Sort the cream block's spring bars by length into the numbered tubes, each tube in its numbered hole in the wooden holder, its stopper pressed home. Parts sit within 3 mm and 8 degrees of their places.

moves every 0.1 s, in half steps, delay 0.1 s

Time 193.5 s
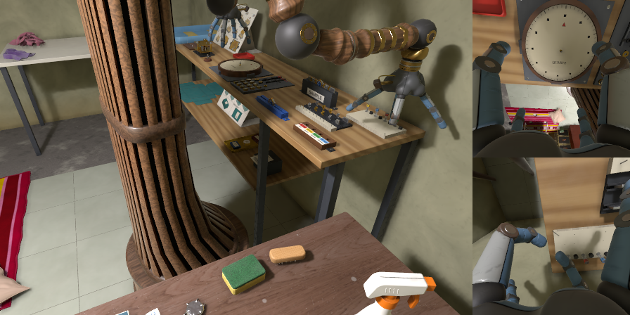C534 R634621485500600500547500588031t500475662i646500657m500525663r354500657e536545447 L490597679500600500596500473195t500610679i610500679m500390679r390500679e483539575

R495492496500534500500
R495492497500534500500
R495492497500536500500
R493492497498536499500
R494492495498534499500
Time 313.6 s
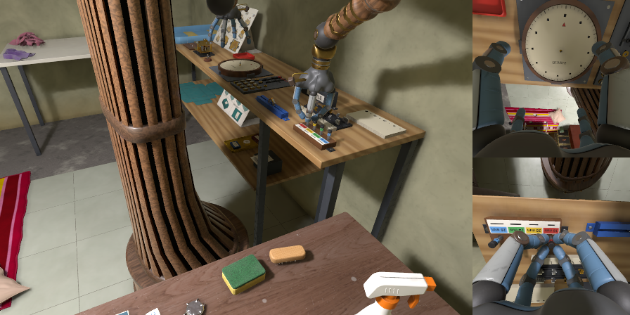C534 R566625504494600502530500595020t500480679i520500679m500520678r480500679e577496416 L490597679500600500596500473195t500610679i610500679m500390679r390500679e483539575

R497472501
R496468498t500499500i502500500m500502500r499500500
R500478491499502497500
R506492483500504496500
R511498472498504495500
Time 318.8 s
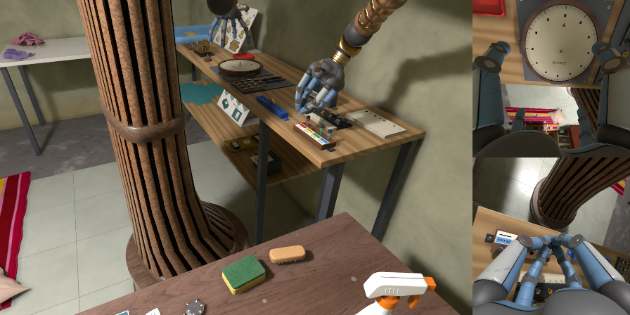C534 R558612494448586498492497600009t500486679i514500680m500515679r485500679e578490412 L490597679500600500596500473195t500610679i610500679m500390679r390500679e483539575

R478478499543442531500e444580498
R478478499548442529500e449576509
R482478500554444530500e467556518
R482476500558446532500
R484474501563448531500e510514531
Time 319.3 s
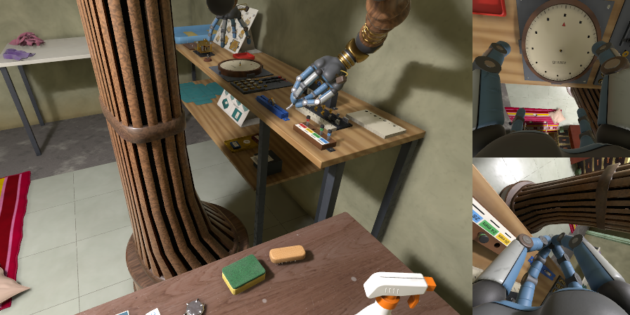C534 R552606493426568498451449571009t500486679i514500680m500515679r485500679e565508412 L490597678500600500596500473195t500610679i610500679m500390679r390500679e483539576

R484474501564452532500e512512530
R487472500565456531500e503520530
R485470499571460533500e493528530
R485466499575464537500e490532535
R485456499542480546500e491542549
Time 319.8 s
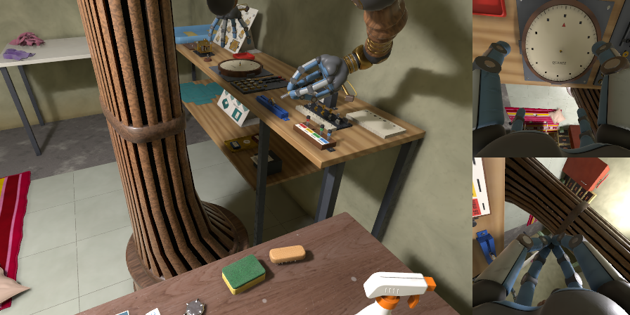C534 R548597493410544497456410502009t500486679i514500680m500515679r485500679e565513418 L490597679500600500596500473195t500610679i610500679m500390679r390500679e483539575

R485444499487500556500e499536559
R488450501443510546500e515514549
R495470502415510526500e528492535
R496486500401506509500e533480524
R496494498396504500500e535472519
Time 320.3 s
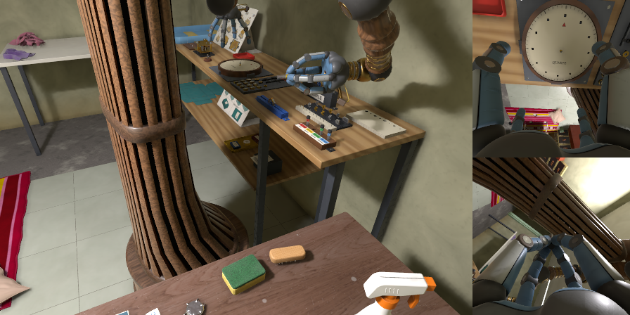C534 R545585493400506496494402518009t500486679i514500680m500515679r485500679e566518428 L490597679500600500596500473195t500610679i610500679m500390679r390500679e483539575

R496498498395504497500
R497498501396504496500e539468520
R496498503396504496500
R497498501394504495500e539464525
R497504501397506489500
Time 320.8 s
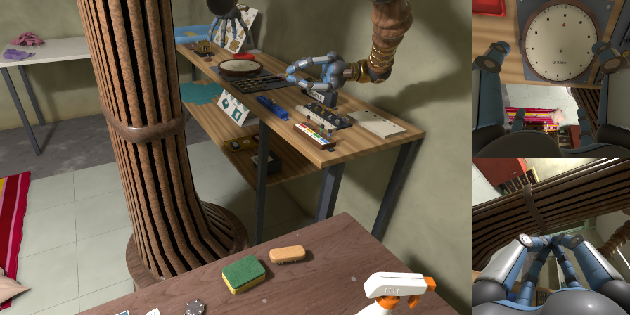C534 R545584493400503496495462592009t500486679i514500680m500515679r485500679e576510432 L490597679500600500596500473195t500610679i610500679m500390679r390500679e483539575

R504524500407510472500e541446511
R511548501424512451500e544432501
R535576501458510430500e537426487
R556594502490506413500e530426474
R574596502503502409500e525428474
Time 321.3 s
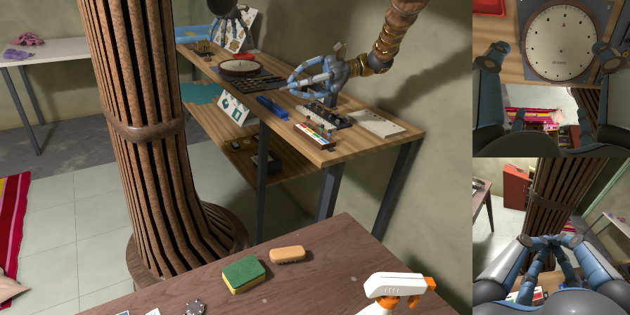C534 R549596493406535495508536593009t500486679i514500680m500515679r485500679e586494433 L490597679500600500596500473195t500610679i610500679m500390679r390500679e483539575

R587590503505500410500
R583572506505500423500e509462485
R567548507505500443500e493494477
R540526503503500466500m499492496r508498497e489508481
R514510502
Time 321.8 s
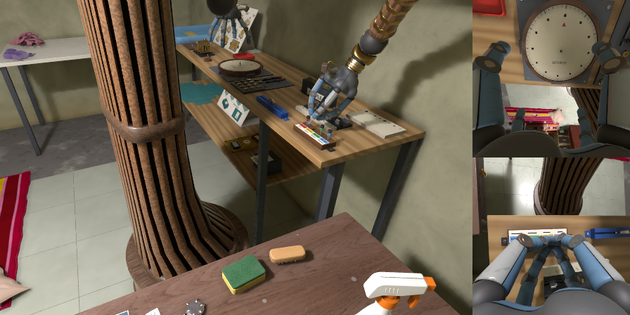C534 R572620494452588497529519594009t500486679i514500680m500515679r485500679e590482427 L490597679500600500596500473195t500610679i610500679m500390679r390500679e483539575

hold
R496498500501500498500
hold
R497498501
hold
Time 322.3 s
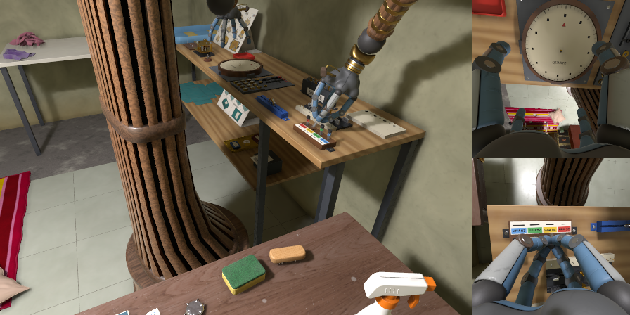C534 R575622495458591498530516594009t500486679i514500679m500515679r485499680e589482425 L490597679500600500596500473195t500610679i610500679m500390679r390500679e483539575

hold
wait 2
R498502499t500505497i493499496m500493496r507500496e495512497
R498506499501498498500m501494496e489522495
R500506500503496499500t500504498i494500497m501495497r506500497e487524494
R501506498503496499500e487522494
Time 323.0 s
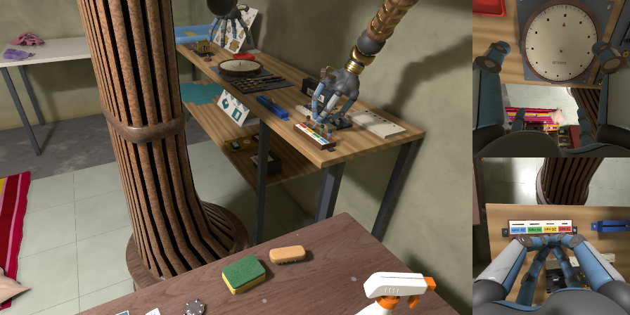C534 R575623495458591498529516594010t500486679i514500679m500515678r485500679e587485424 L490597679500600500596500473195t500610679i610500679m500390679r390500679e483539575

R500504500502496496500i494500497m500496498r505499497e486520491
R499500502500498491500e488512488
R489496499499500479500i495500497e485506475
R481496498502500468500t500504498e476508462
R478496499501500465500e467516458
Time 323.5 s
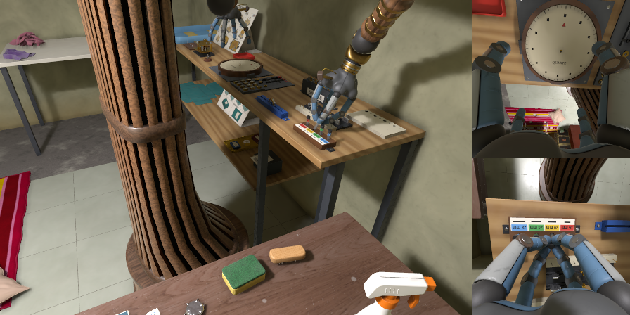C534 R575624494468595498529512595010t500486679i515500679m500516679r485500679e583488419 L490597679500600500596500473195t500610679i610500679m500390679r390500679e483539575

R478496501502500468500
R484498501502500481500i495500498r505499498
R491498500502500492500
R494502499502500492500
R491506500502500490500
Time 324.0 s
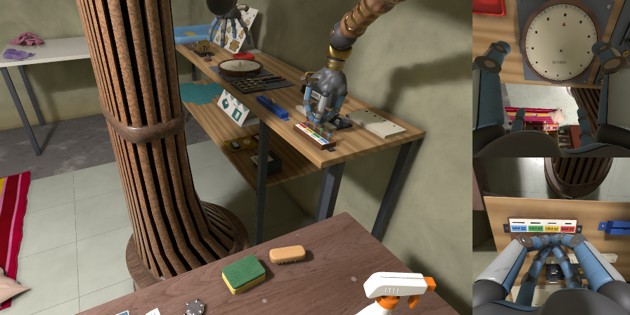C534 R572623494487599500530504595010t500486679i515500680m500516679r485500679e577490412 L490597679500600500596500473195t500610679i610500679m500390679r390500679e483539576

R489508499504500491500
R491508500503500493500
R494506499
R498504499
hold
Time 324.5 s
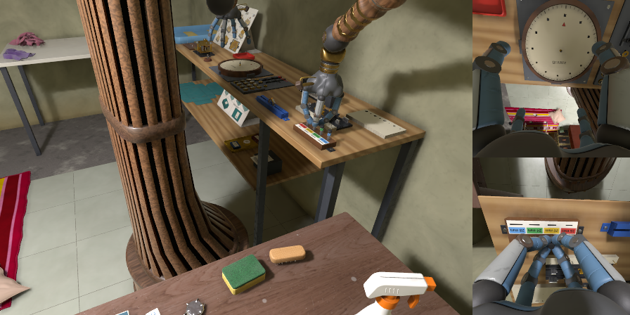C534 R571626494493600502530500595010t500486679i515500680m500516679r485500679e574493409 L490597678500600500596500473195t500610679i610500679m500390679r390500679e483539575

hold
hold
hold
hold
hold
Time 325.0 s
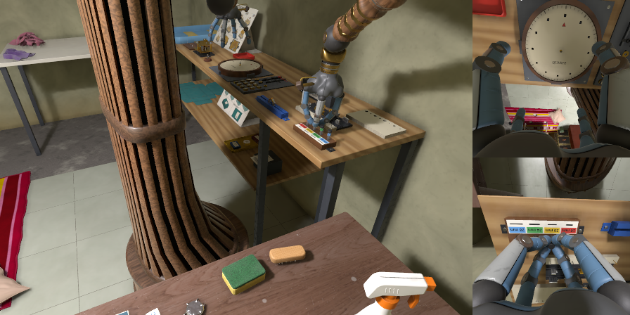C534 R571626494493600502530500595010t500486679i515500680m500516679r485500679e574493409 L490597679500600500596500473195t500610679i610500679m500390679r390500679e483539575

Rm500497498
hold
hold
hold
hold
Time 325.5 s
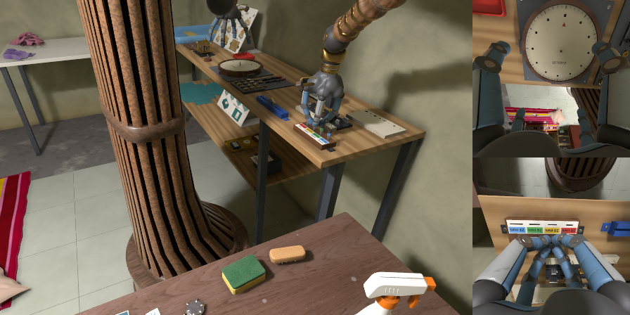C534 R571626494493600502530500595010t500486679i515500680m500516678r485500679e574493409 L490597679500600500596500473195t500610679i610500679m500390679r390500679e483539575

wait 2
Rt500502499i497500498m500498499r503500498
Rt500501500i499500500m500499500r501500500
Rt500499500i501500500m500501500r499500500
Rt500498500i502500500m500502500r498500500
Rt500497500i502500500m500503500r498500500
Rt500497500i503500500m500503500r497500500
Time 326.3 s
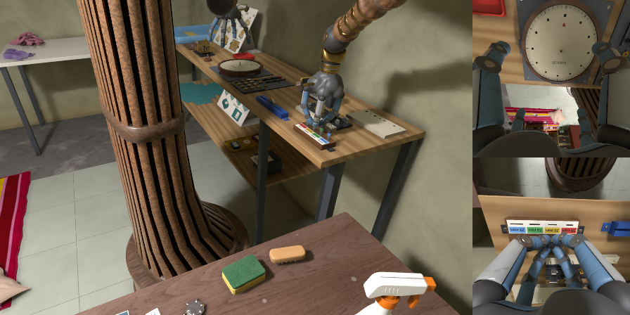C534 R571626494493600502530500595013t500485680i516500680m500517679r484500680e574493409 L490597679500600500596500473195t500610679i610500679m500390679r390500679e483539575

Rt500497500i503500500r497500500
Rm499500500
Rt500499499i501500499m500498500r499500499
Ri500500499
Rm500499500
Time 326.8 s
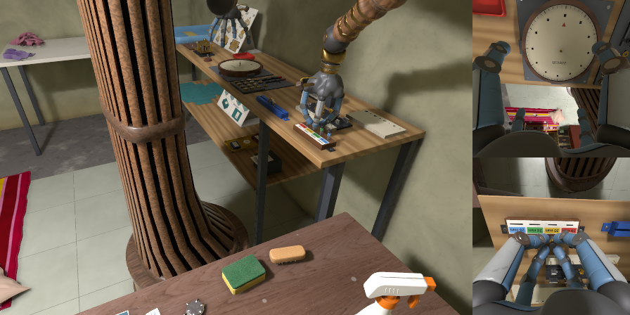C534 R571626494493600502530500595019t500481679i519500679m500519679r481500679e574493409 L490597679500600500596500473195t500610679i610500679m500390679r390500679e483539575

hold
Rr501500500
R495498502
hold
hold
hold
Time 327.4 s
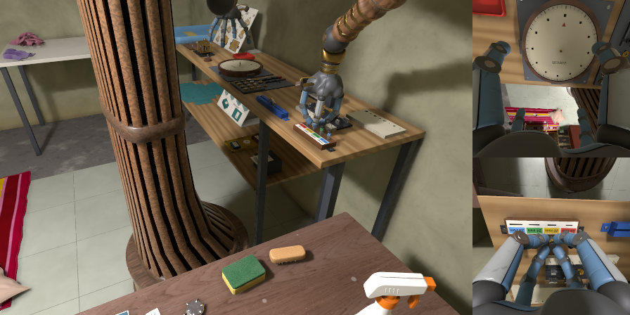C534 R571626494493600502530500595018t500481679i519500679m500518679r482500679e574493409 L490597679500600500596500473195t500610679i610500679m500390679r390500679e483539575

hold
R496498500
hold
hold
R495498502
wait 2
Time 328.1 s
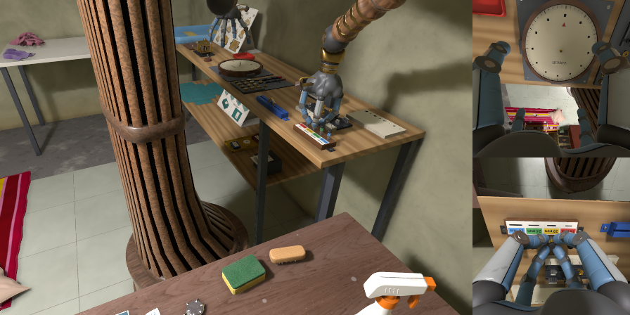C534 R571626494493600502530500595018t500481679i519500679m500518679r482500678e574493409 L490597679500600500596500473195t500610679i610500679m500390679r390500679e483539575

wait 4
R497496501t500498500i502500500m500503500r497500500
R497492501
R497486501m500502500
R497480501
R496472500
R497468496t500499500i501500500m500501500r499500500
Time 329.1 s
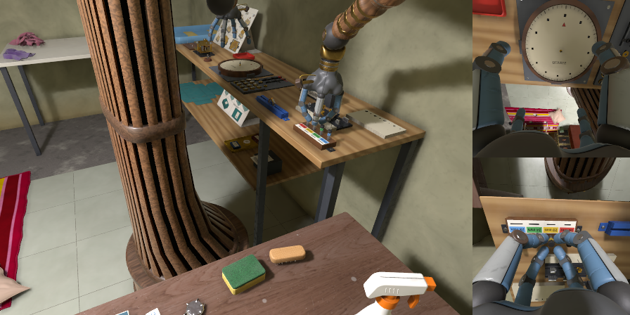C534 R571623494493600502530500595022t500479679i521500679m500521679r479500678e574492408 L490597679500600500596500473195t500610679i610500679m500390679r390500679e483539575

R503478488499502497500
R510492474
R514498460499502497500
R520498452498502495500
R522498448499502493500e468500461
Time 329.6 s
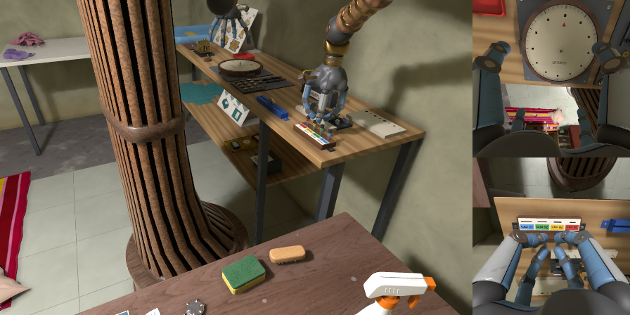C534 R573619489495600502532500595024t500478679i521500679m500521679r478500678e573487403 L490597679500600500596500473195t500610679i610500679m500390679r390500679e483539575

R521498450498504495500e459508456
R515498458498504495500
R512498470
R504498486
R501498498498500499500
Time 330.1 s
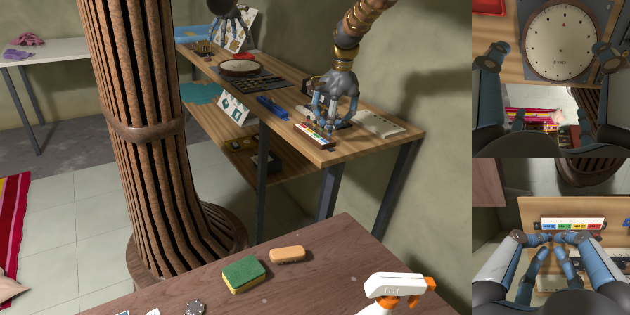C534 R579619477500600501534499594024t500478679i522500679m500521679r478500678e566486394 L490597678500600500596500473195t500610679i610500679m500390679r390500679e483539576

hold
hold
R496510500
R494522499
R496526500
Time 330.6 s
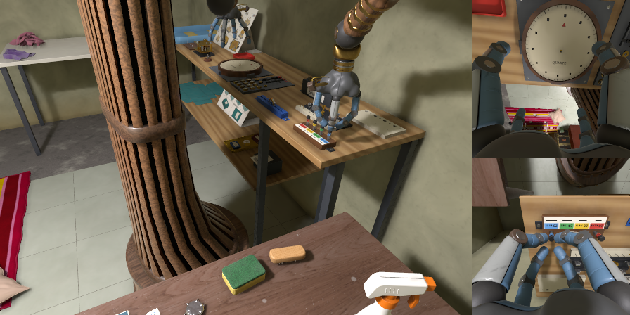C534 R579620476500600500534500594024t500478679i522500679m500521679r478500678e566486394 L490597679500600500596500473195t500610679i610500679m500390679r390500679e483539576

R497522501
R497512501
hold
hold
R496500500t500502500i499500500m500499500r501500500
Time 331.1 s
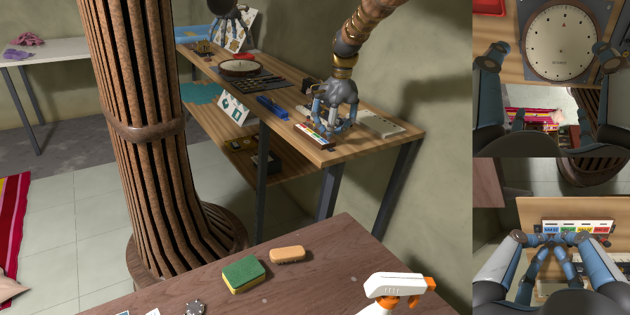C534 R579625476500600500534500594024t500478679i522500679m500521679r478500678e565490396 L490597679500600500596500473195t500610679i610500679m500390679r390500679e483539576

R497504501t500503499i496500498m500496498r504500498
Rt500501500i499500500m500499500r501500500
Rt500502499i497500499m500497499r503500499
Rt500501501i500500501m500500501r500500501
Rt500504501i497500501m500497501r503500501
Ri497500501m500497501r503500501
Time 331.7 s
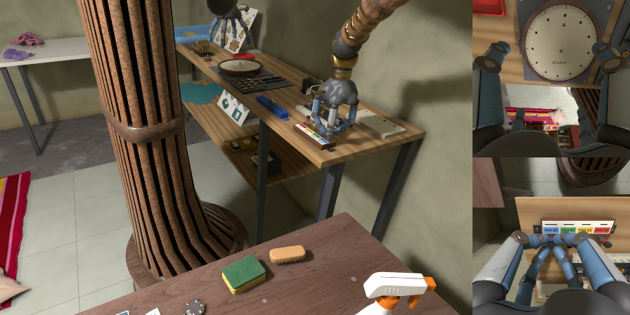C534 R579626477500600500534500594018t500481679i519500678m500519678r481500678e565490396 L490597679500600500596500473195t500610679i610500679m500390679r390500679e483539576

Rt500505500i495500500m500495500r504500500
Rt500506500i494500500m500494500r505500500
Rt500502500i494500500m500499500r505500500
Rt500502499i498500499m500497499r501500500
Rt500505496i493500495m500492495r506500496
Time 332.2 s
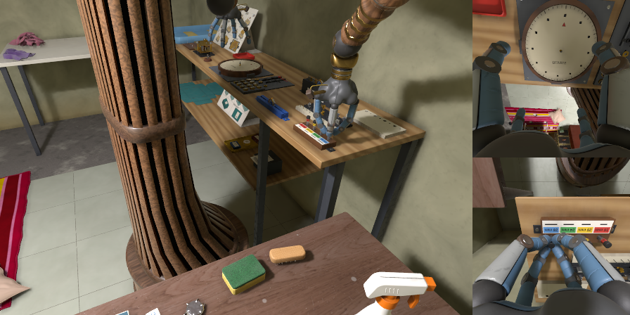C534 R579625477500600500534500594011t500485680i515500681m500516680r485500680e565490396 L490597679500600500596500473195t500610679i610500679m500390679r390500679e483539576

Rt500507496i491500494m500490494r508500494
Rr508500495
Ri492500496m500491496r507500496
hold
hold
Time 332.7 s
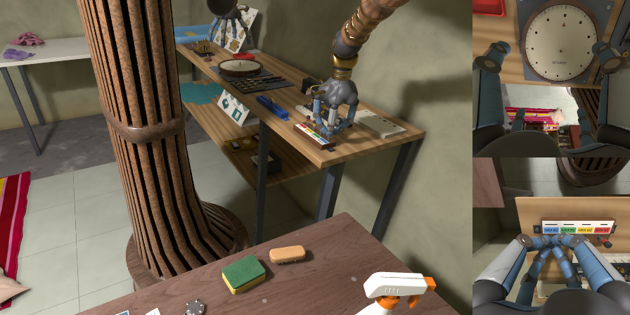C534 R579626477500600500534500594009t500486679i514500679m500515679r485500678e565490396 L490597679500600500596500473195t500610679i610500679m500390679r390500679e483539576

R496494500
R496490500
R498480499
R496472500501498503500
R483472499500492520500e506490501
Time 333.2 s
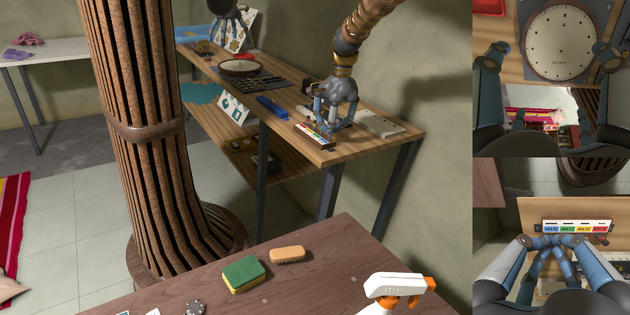C534 R579623476500600500534500594009t500486679i515500679m500515680r485500678e565489395 L490597679500600500596500473195t500610679i610500679m500390679r390500679e483539576

R470476499498486537500e518490513
R462476500502478547500e536482528
R462474500507470552500e541482535
R464472501511464552500e535496538
R469472501518456546500e512518526
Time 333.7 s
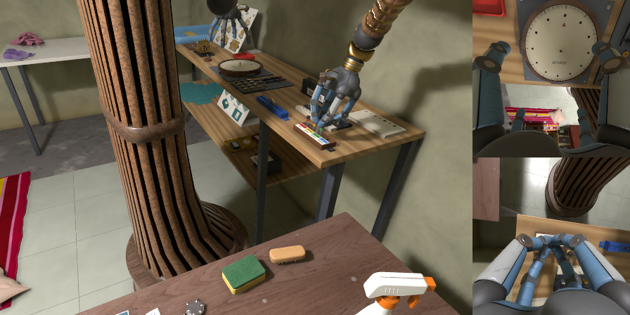C534 R570616476464593498513507599009t500486679i515500679m500515680r485500678e571484399 L490597679500600500596500473195t500610679i610500679m500390679r390500679e483539576

R475474502529448538500e485546513
R475478502535444534500e468566507
R477478498542442533500e466568511
R478476499546440533500e484550521
R479476501551440533500e503530528
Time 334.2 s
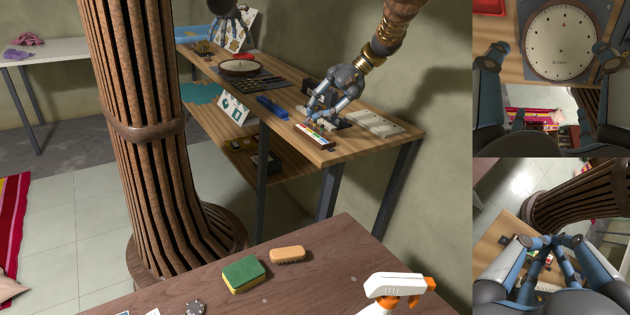C534 R563609476435576498465472590009t500486679i515500679m500515680r485500678e567495401 L490597678500600500596500473195t500610679i610500679m500390679r390500679e483539575

R481476502556442531500e508524530
R484474501561446531500e506524529
R483472499564450532500i492501495m500491495r506499497e503528530
R483472499568452534500e503532532
R485470499574456535500e499534535
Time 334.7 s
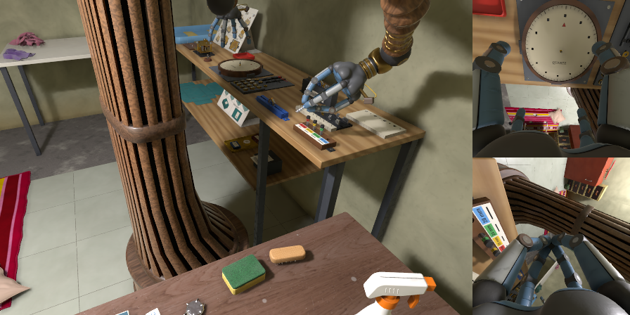C534 R558601476416554497448421533009t500486679i514500679m500515679r485500678e567502407 L490597679500600500596500473195t500610679i610500679m500390679r390500679e483539576

R484466501577460538500e497536539
R484460501562470542500e507532547
R487448500511492552500e537512563
R488444501458508553500e546500568
R495460502420512533500e537492553
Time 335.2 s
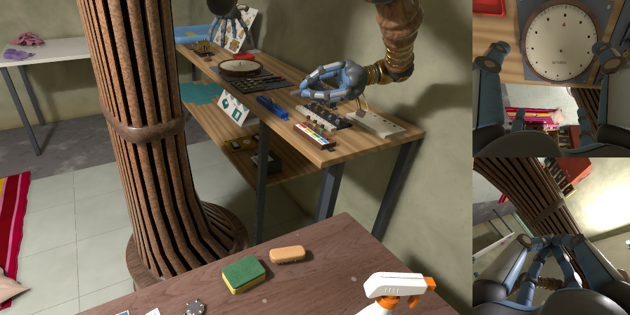C534 R554588475402517495484402488009t500486679i514500679m500515679r485500679e568509417 L490597679500600500596500473195t500610679i610500679m500390679r390500679e483539576

R496480500400508515500e533484538
R496492498395504504500e534474531
R496496498395504497500e534472527
R496498500394504495500
R497500501394504495500e535470530
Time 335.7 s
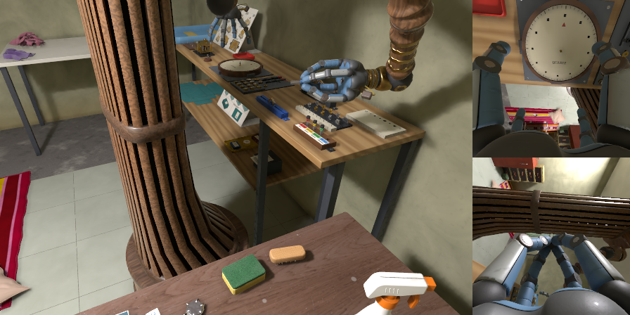C534 R554584475400503496495432573009t500486679i514500679m500515679r485500679e578504426 L490597679500600500596500473195t500610679i610500679m500390679r390500679e483539575

R497498501392502494500
R499500502393504492500e534466536
R502520501403510477500
R507544499416512454500e533438505
R527568499449512434500e515444467
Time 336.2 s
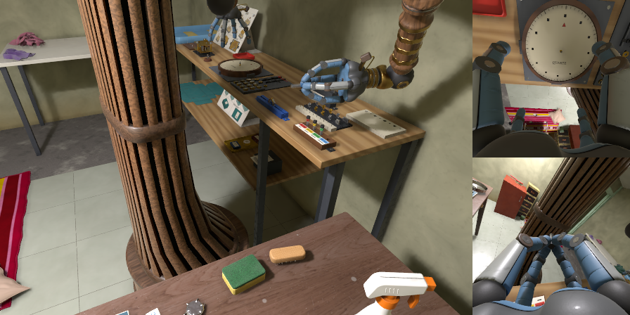C534 R555588476401513496499523597009t500486679i514500679m500515679r485500679e586493432 L490597679500600500596500473195t500610679i610500679m500390679r390500679e483539575

R550588501485506418500e491460434
R569594504502502410500
R584592504507500410500
R586578505507500419500
R572556507505500438500e491486472
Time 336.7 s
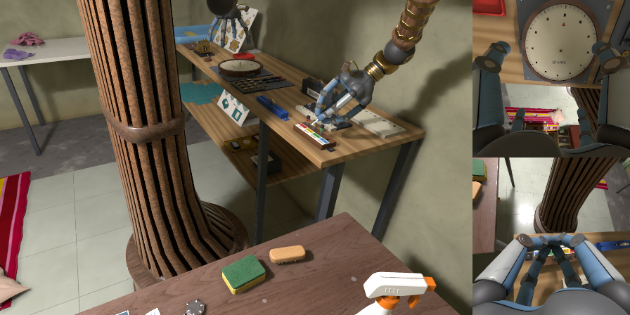C534 R573615476436577496525525594009t500486679i514500679m500515679r485500679e588480421 L490597678500600500596500473195t500610679i610500679m500390679r390500679e483539575

R548532505502500459500e482508472
R522514501501500478500i493500497m501490495
hold
R496498500
hold
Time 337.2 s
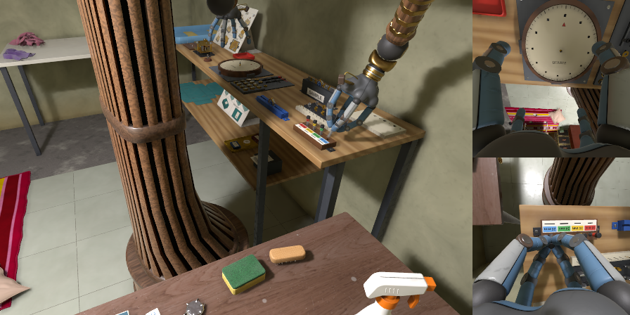C534 R583621477458591498530516594009t500486679i515500679m500515679r485500679e585479415 L490597679500600500596500473195t500610679i610500679m500390679r390500679e483539576

hold
R497502501500498500500e494514499
R498506499502496501500t500505497m500492495r505500497e487522494
R498508499503496499500i494501497m500492496r505500498e486526493
R498506499503496499500t500504498i495501497m500493496r504500498e487524494
R497502501502498496500e488518492
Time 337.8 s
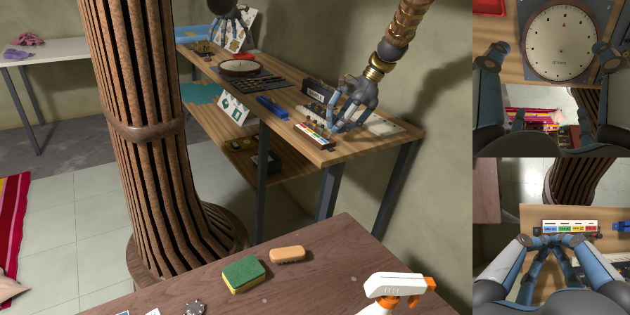C534 R584623477458591498528515595009t500486679i515500679m500515679r485500679e583482414 L490597679500600500596500473195t500610679i610500679m500390679r390500679e483539575

R497500501500500491500i495501498m500494497e486510487
R492498498499500478500i496501498r503500498e479504470
R483496499500500467500e467504453
R477496498503500466500t500504498e456512448
R478496501503500470500e451524453
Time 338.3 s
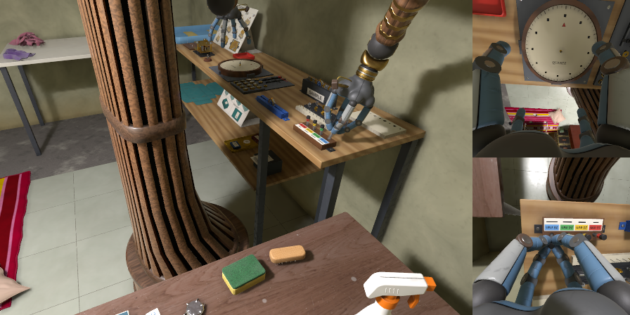C534 R583623477472596498529510595010t500486679i515500679m500515679r485500679e577484406 L490598679500600500596500473195t500610679i610500679m500390679r390500679e483539576

R484498501500500480500e461528471
R490500502500500491500e474524485
R494502499502500492500e479514488
R492506498503500488500
R492508498504500491500
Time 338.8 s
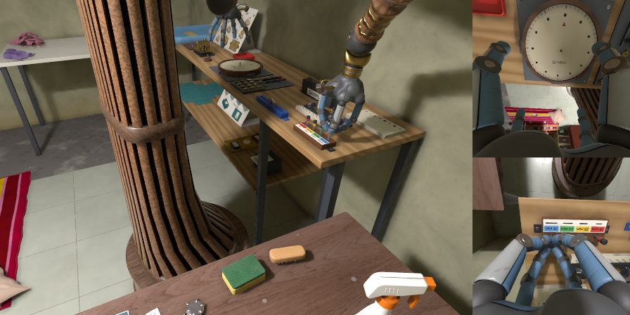C534 R580624476488599500530504595010t500486679i515500679m500515679r485500678e567489397 L490597679500600500596500473195t500610679i610500679m500390679r390500679e483539576

R494508499503500493500
R496506498502500496500
R498504499
hold
hold
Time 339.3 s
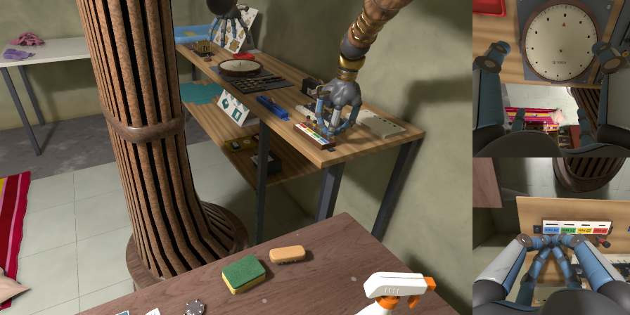C534 R580626476493600502530500595010t500486679i515500679m500515679r485500678e564491395 L490597678500600500596500473195t500610679i610500679m500390679r390500679e483538576

R497498501
hold
hold
hold
Rt500503498i496500498m500495497r502499499
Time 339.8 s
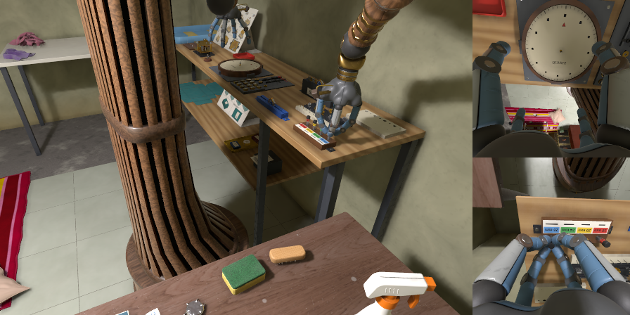C534 R580626476493600502530500595010t500486679i515500679m500515679r485500678e564491395 L490597679500600500596500473195t500610679i610500679m500390679r390500679e483538576

Rt500501499i499500499m500498499r501500500
Rt500499500i501500500m500501500r499500500
Rt500499500i501500500m500501500
Rt500498500i502500500m500502500r498500500
Rt500498500i502500500m500502500r497500500
Rt500498500i503500500m500503500
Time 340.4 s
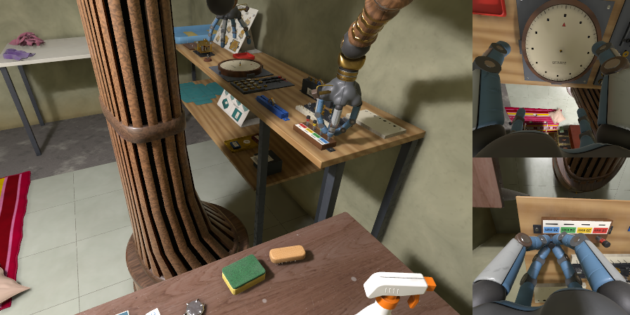C534 R580626476493600502530500595013t500484679i516500679m500517679r483500679e564491395 L490597679500600500596500473195t500610679i610500679m500390679r390500679e483538576

Rt500498500i502500500m500502500r499500500
Rm500501500
hold
R498500499
hold
